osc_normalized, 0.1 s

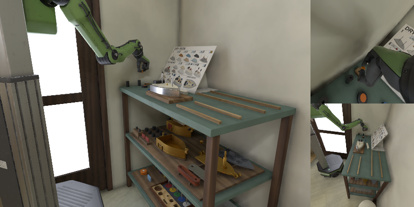R 694 -206 890, 9 9 -99, 96 -26 7, 3, tips 17 34 106, 19 58 108, 6 45 65, -10 42 57. Base. Camera -608 -806 1050, 90 35 -26, 36 -93 -1

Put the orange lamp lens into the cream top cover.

[0.000, 0.000, 0.000, 0.000, 0.000, 0.000, 0.99, 0.000, 0.000, 0.000, 0.000, 0.000, 0.000, 0.000, 0.000, 0.000, 0.000, 0.000, 0.000, 0.000, 0.000, -0.020]
